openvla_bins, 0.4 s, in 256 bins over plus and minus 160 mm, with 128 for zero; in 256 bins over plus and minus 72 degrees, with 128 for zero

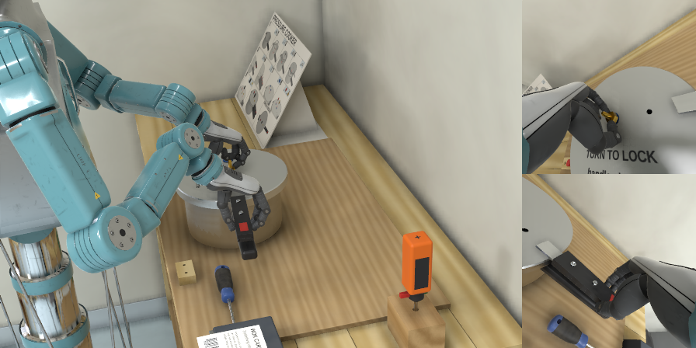R -35 97 1621, 7 88 47, 99 -13 10, 27, tips 15 24 125, 21 66 125, 4 66 125. L -71 -5 1842, 8 88 46, -81 33 -49, 7, tips 17 -31 106, 18 -63 107, 6 -44 67. Base. Camera 994, -7 -88 -46

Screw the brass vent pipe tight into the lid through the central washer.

128 128 128 128 128 128 31 128 128 128 128 128 128 128 128 128 130 129 127 134 199 166 0 128 129 128 128 128 128 128 127 126 128 128 128
